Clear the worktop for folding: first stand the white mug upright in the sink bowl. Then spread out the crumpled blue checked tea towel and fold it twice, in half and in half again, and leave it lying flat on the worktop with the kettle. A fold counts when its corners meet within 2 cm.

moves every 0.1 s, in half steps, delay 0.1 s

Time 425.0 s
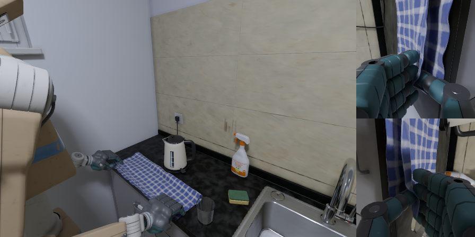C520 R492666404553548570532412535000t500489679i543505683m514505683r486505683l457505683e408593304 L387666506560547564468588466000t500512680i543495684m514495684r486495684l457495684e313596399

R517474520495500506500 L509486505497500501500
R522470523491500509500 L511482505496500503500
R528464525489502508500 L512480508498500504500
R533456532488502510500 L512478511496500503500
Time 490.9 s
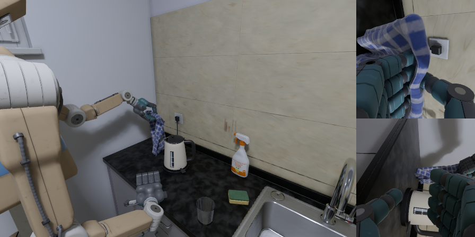C520 R457654437477518596496402517050t500461680i543536684m514536684r486536684l457536684e428598318 L454599554559568544554427541000t500514677i543492683m514492683r486492683l457492683e365560461

L522494505498500504500
L502500496498500504500
L488504492497500505500
L476512485495498506500
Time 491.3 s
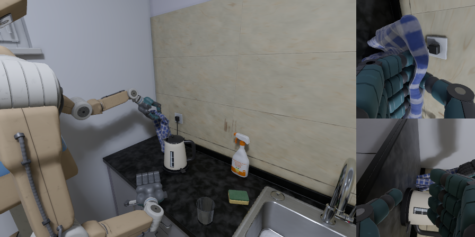C520 R457654436477518596496402517050t500461680i543536684m514536684r486536684l457536684e428598317 L458600555557571542557429542000t500514677i543492683m514492683r486492683l457492683e368557462

L472516484494500508500
L472518481494500508500
L472512481496500507500
L470512480497500505500
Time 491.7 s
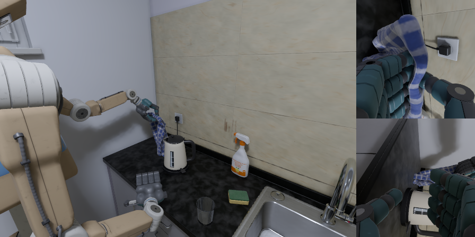C520 R457654436477518596496402517050t500461680i543536684m514536684r486536684l457536684e428598317 L452604552552576539561435545000t500514677i543492683m514492683r486492683l457492683e365560461

L469510482495500504500
L469508482495500504500
L471508483496500503500
L470510480495500504500
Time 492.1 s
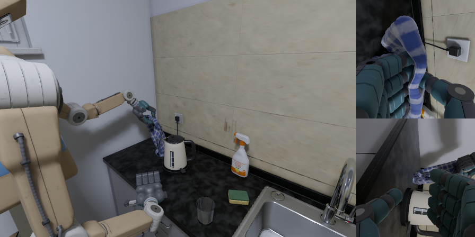C520 R457654436477518596496402517050t500461680i543536684m514536684r486536684l457536684e428598317 L446607549549579537563438547000t500514677i543492683m514492683r486492683l457492683e361565459

L472508481497500505500
L477506484498500504500
L482504486
L491500491499500502500
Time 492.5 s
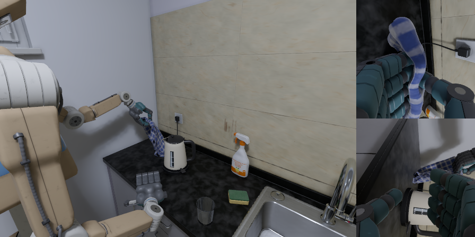C520 R457654436477518596496402517050t500461680i543536684m514536684r486536684l457536684e428598318 L440609546547580536564441548000t500514677i543492683m514492683r486492683l457492683e357568457

L497498496
hold
hold
hold
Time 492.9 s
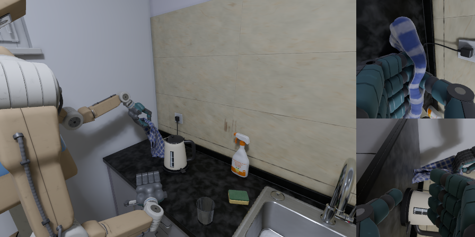C520 R457654436477518596496402517050t500461680i543536684m514536684r486536684l457536684e428598318 L439610545547581536565441549000t500514677i543492683m514492683r486492683l457492683e357568457

hold
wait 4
L495502493
L489510490
L484520487501500498500
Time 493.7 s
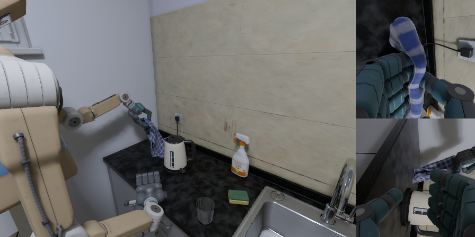C520 R457654436477518596496402517050t500461680i543536684m514536684r486536684l457536684e428598317 L439611545547581535565441549000t500514677i543492683m514492683r486492683l457492683e356569456

L480524486
L480526483501500498500
L480526483
L480528486501500498500
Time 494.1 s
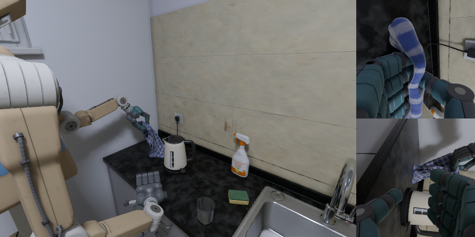C520 R457654436477518596496402517050t500461680i543536684m514536684r486536684l457536684e428598318 L435617542548580536564440548000t500514677i543492683m514492683r486492683l457492683e352574452

L480528486
L480526483501500498500
L481524484
L484522487501500498500
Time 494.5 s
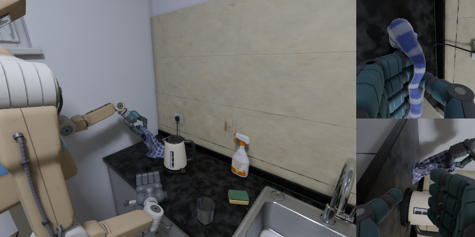C520 R457654436477518596496402517050t500461680i543536684m514536684r486536684l457536684e428598318 L430624539548579536563439548000t500514677i543492683m514492683r486492683l457492683e348578449

L489514490
L494504495
hold
hold
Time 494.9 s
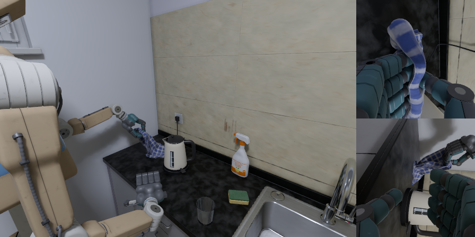C520 R457654436477518596495402517050t500461680i543536684m514536684r486536684l457536684e428598318 L428627538549579537563439548000t500514677i543492683m514492683r486492683l457492683e346580447

hold
hold
hold
L498486495
